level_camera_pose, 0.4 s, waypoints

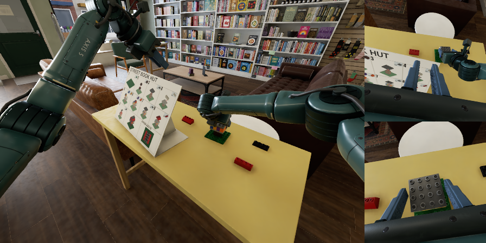R 172 369 563, 42 70 58, 81 0 -59, 72. L -69 111 524, 51 71 49, 68 1 -73, 22. Base. Camera 453, 0 55 84, 100 0 0
R543592391542570558581500441072 L483528381551571549568501427022 B500500500

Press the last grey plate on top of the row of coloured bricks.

R543591391542570558581500441077
